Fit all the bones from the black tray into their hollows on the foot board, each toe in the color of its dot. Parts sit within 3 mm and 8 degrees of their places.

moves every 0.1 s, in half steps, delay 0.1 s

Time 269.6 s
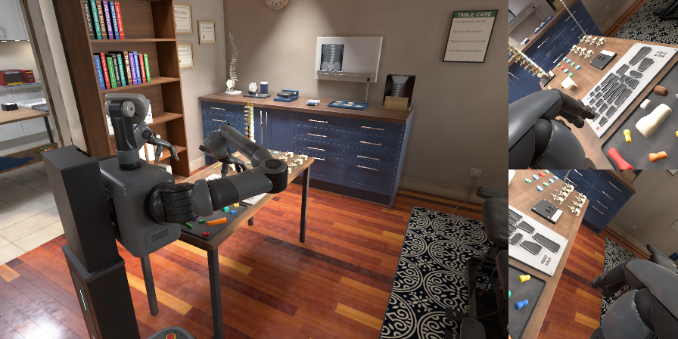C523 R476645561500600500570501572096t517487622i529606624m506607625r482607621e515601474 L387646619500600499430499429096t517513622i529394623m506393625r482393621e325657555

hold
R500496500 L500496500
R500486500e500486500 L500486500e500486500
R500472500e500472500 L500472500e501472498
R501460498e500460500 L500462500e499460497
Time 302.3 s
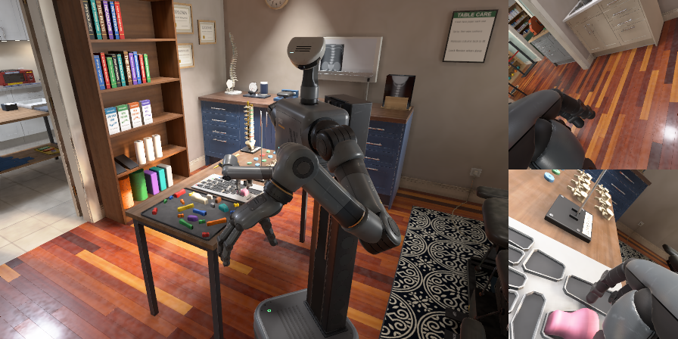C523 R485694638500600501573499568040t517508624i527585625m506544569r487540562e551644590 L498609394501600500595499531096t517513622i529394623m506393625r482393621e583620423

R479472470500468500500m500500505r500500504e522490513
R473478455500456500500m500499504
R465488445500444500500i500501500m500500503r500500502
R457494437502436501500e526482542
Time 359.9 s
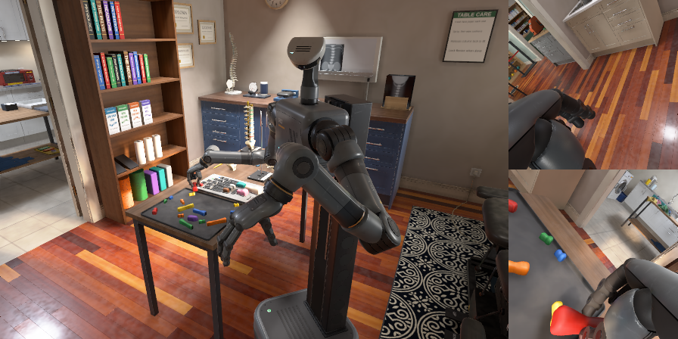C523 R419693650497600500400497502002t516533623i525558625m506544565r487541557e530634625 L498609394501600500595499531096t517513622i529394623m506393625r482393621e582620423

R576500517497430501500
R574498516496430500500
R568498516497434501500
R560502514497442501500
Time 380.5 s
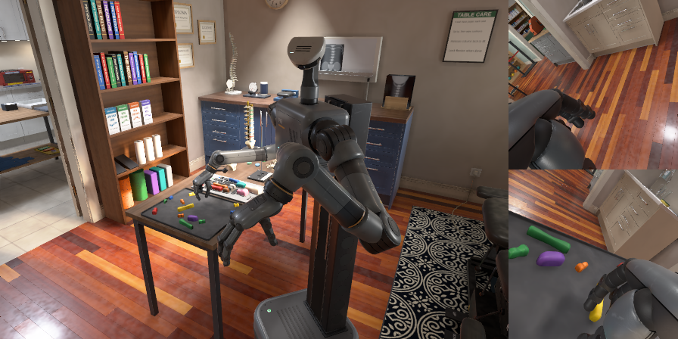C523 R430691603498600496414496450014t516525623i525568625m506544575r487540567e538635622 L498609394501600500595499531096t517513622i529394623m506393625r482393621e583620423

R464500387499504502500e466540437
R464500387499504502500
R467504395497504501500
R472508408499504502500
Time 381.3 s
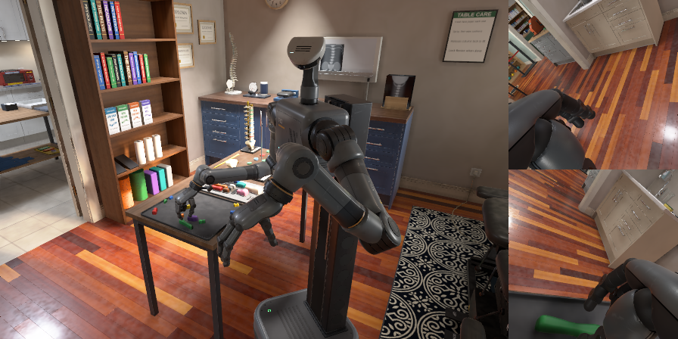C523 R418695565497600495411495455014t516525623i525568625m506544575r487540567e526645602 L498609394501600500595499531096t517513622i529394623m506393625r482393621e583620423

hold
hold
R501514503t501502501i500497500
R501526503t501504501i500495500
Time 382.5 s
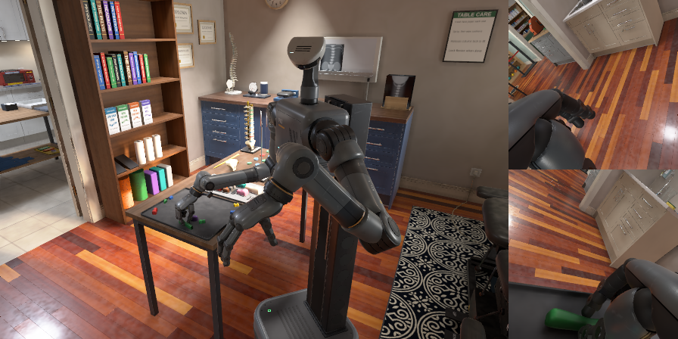C523 R418701565496600495411494455000t517534624i524558626m506544575r487540567e526645601 L498609394501600500595499531096t517513622i529394623m506393625r482393621e583620423

Rt501511496i499489495m500500497r500500497
Rt502513496i499487495
R500492500m500500497r500500497
R501482503500502500500m500500497r500500497
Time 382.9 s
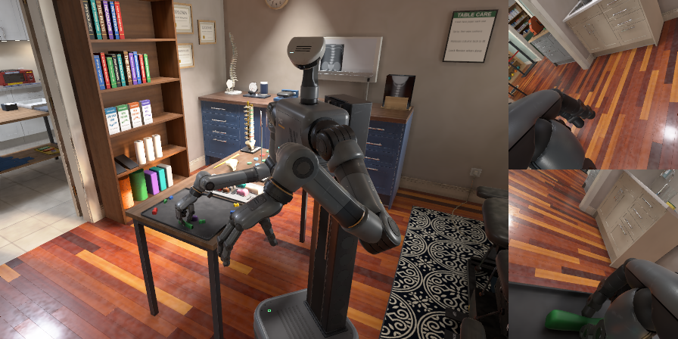C523 R418701565496600495411495455000t516536623i524557624m506544572r487540564e526645601 L498609394501600500595499531096t517513622i529394623m506393625r482393621e583620423

R504468511500506500500m500500497r500500497
R509460518500514500500m500500497r500500497
R515460534499528497500
R522466551500542496500m500500497r500501497e539502488
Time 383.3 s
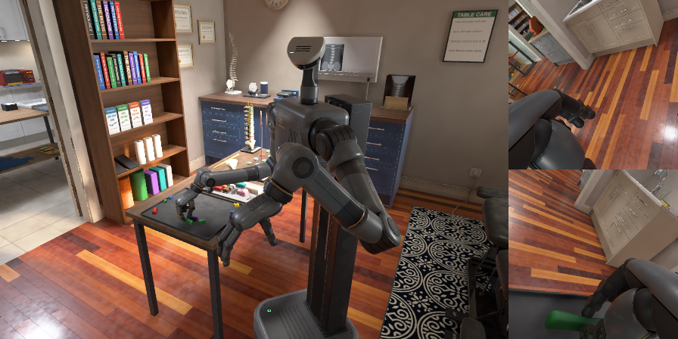C523 R420694568496600496408495462000t516536623i524557624m506544568r487540560e530646600 L498609394501600500595499531096t517513622i529394623m506393625r482393621e583620423

R529476568500554496500e544496506
R533484578500562496500e544490519
R533492583502566496500m500500497r500501499e540492513
R534498581502566496500e533494505
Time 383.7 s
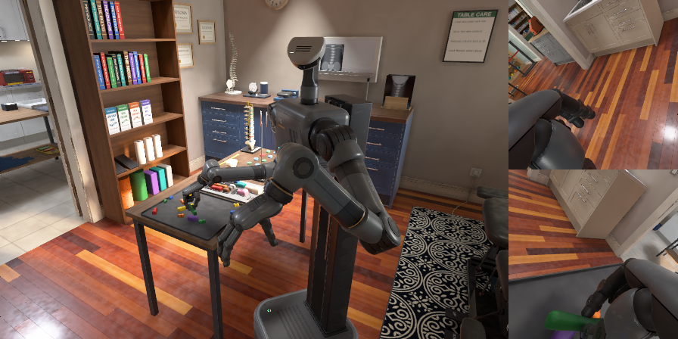C523 R426689583498600497400498503000t516536623i524557624m506544566r487541558e540644602 L498609394501600500595499531096t517513622i529394623m506393625r482393621e583620423

R534502581502566496500e529494505
R536502582502568496500e520494505
R534500581502568496500e511494510
R533500583502566496500e505498503
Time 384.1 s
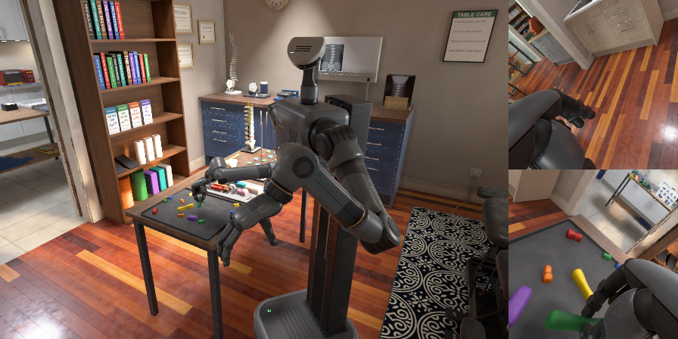C523 R434689601499600498414500551000t516536623i524557624m506544563r487542557e544643604 L498609394501600500595499531096t517513622i529394623m506393625r482393621e583620423

R533502583504566497500e499498506
R534502581503568499500e494502499
R535500584503568499500e487504500
R535500584502568496500e479504506
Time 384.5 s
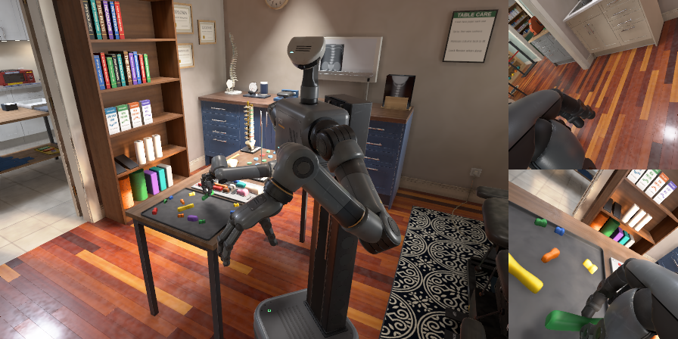C523 R441689619499600500450499586000t516536623i524557624m506544563r487542557e544643604 L498609394501600500595499531096t517513622i529394623m506393625r482393621e583620423

R533500583504568497500e472506498
R533502583504566497500e469508487
R534502581503566499500e462510486
R534500581503568499500e458508490
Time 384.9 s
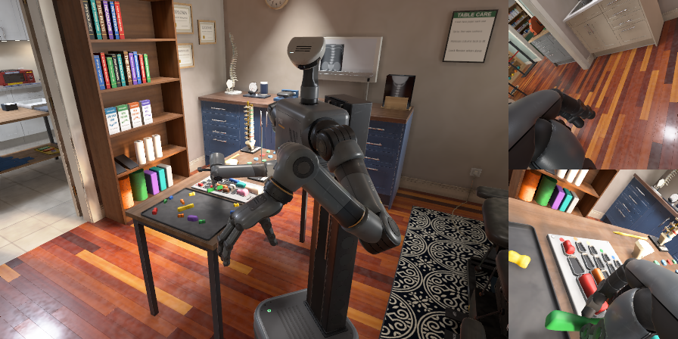C523 R449689638501600502498498600000t516536623i524557624m506544563r487542557e538644602 L498609394501600500595499531096t517513622i529394623m506393625r482393621e583620423

R534500581503566499500
R533500583503566499500
R535502584504568500500
R534504581504566500500
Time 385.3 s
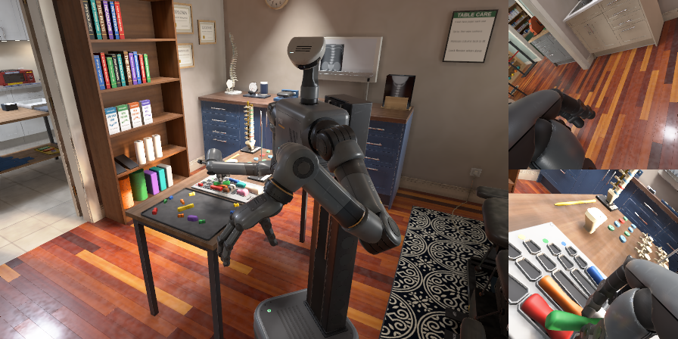C523 R456689655502600503546496589000t516536623i524557624m506544563r487542557e527645602 L498609394501600500595499531096t517513622i529394623m506393625r482393621e583620423

R530510575504560500500t504512496m500501500r500501499
R526516566504554500500
R520526545503538499500
R512532526502522501500
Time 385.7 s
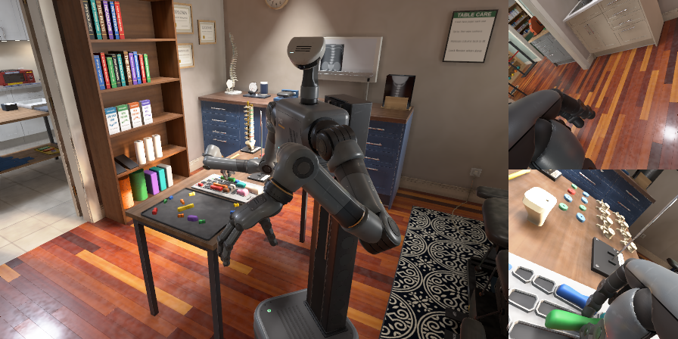C523 R462692671504600505580494560000t517536623i524557625m506545563r486543556e515643605 L498609394501600500595499531096t517513622i529394623m506393625r482393621e583620423

R505520513502510501500
R501506503
hold
hold
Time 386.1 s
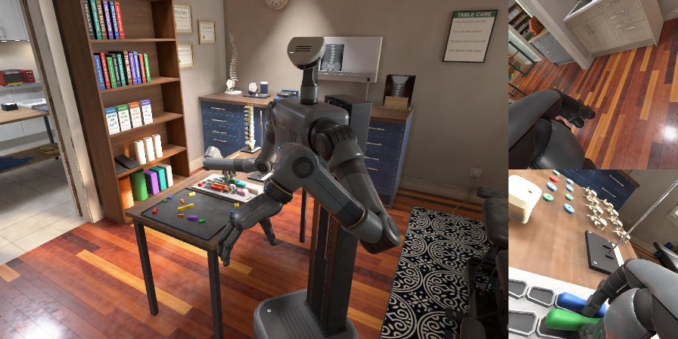C523 R463696673504600505584494555000t517536623i524557625m506545563r486543556e514642606 L498609394501600500595499531096t517513622i529394623m506393625r482393621e583620423

R498502499500500500500
R496504498499502502500
R496508500
R500512500
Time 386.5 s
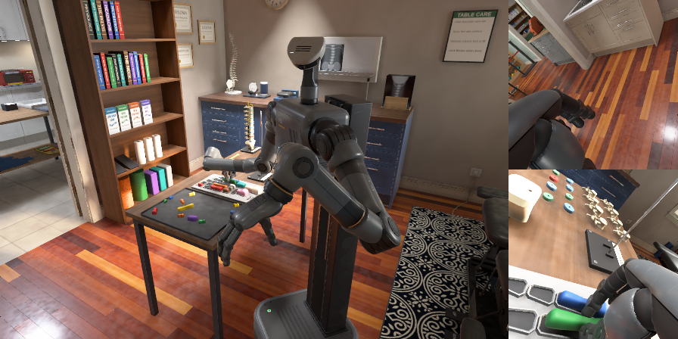C523 R463696673503600505584495554000t517536623i524557625m506545563r486543556e513642606 L498609394501600500595499531096t517513622i529394623m506393625r482393621e583620423

R500514500
R500514500
R500508500
hold
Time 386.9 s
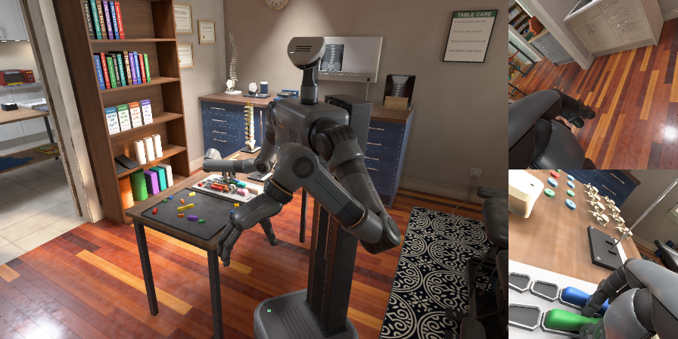C523 R463699673503600505584495554000t517536623i524557624m506545563r486543556e513642606 L498609394501600500595499531096t517513622i529394623m506393625r482393621e583620423

hold
hold
Rt502506498i500494498
R502500501t500501500i500499500
Rt500499500i500501500
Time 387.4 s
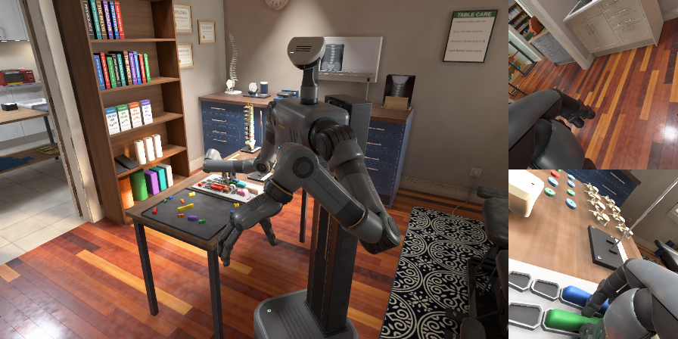C523 R463699673503600505584495554000t517535623i524557625m506545563r486543556e513642605 L498609394501600500595499531096t517513622i529394623m506393625r482393621e583620423

Rt500499500i500502500
Rt500498500i500502500
Rt500498500i500503500
R500494500t501494500i501506500m500499504r500499504
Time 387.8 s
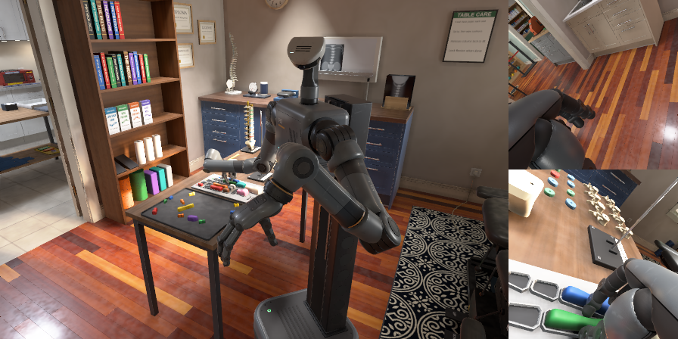C523 R463699673503600505584495554004t516532624i525560625m506545563r486543556e513642605 L498609394501600500595499531096t517513622i529394623m506393625r482393621e583620423

R500486500m500500506r500497506
R500480500t500496500m500500506r500497507
R501480498m500500506r500499505
R500488500m500500505r500500504
